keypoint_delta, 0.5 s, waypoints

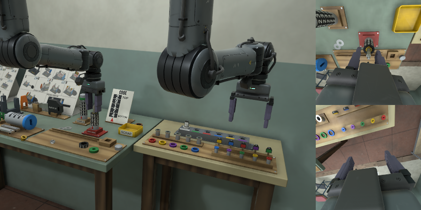R 300 250 755, 0 100 0, 90 0 -43, 94. L -261 325 1046, 0 100 1, 83 0 -56, 44. Base. Camera 1244, 1 27 96, 100 -5 0

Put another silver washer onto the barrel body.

R500500500 L426477503488500494510499507 B500500500
